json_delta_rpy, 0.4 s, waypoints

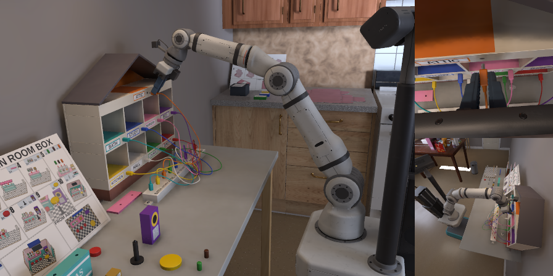R 751 10 319, 56 6 -82, 11 -99 0, 11. Base. Camera -14 1152 562, 42 -86 -31, -90 -43 -3

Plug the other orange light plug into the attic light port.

{"arm": {"position": {"x": 18.3, "y": 1.7, "z": 0.8}, "rotation": {"roll": 0.0, "pitch": -0.1, "yaw": 0.0}, "grip": 0.00}, "base": {"forward": 0.1, "left": 0.0, "turn_left": 0.0}}
